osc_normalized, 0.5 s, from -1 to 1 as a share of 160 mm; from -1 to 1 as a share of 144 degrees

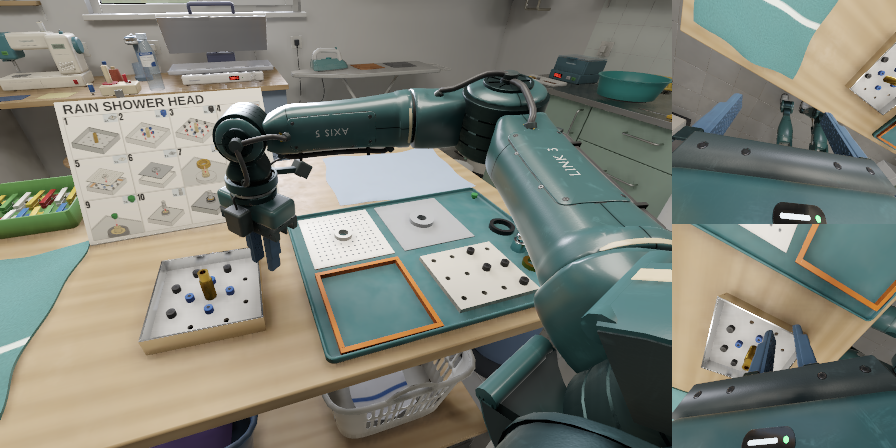R 483 -173 97, 1 0 -100, -93 -36 -1, 25. L 481 244 253, 0 0 -100, 0 -100 0, 110. Base. Head -35 36. Camera 101 -50 442, 67 -46 -59, -57 -82 0

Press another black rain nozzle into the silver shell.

[-0.247, -0.725, 0.006, 0.000, 0.002, 0.009, 0.54, 0.000, 0.000, 0.000, 0.000, 0.000, 0.000, -1.00, 0.000, 0.000, 0.000, 0.000, 0.000]
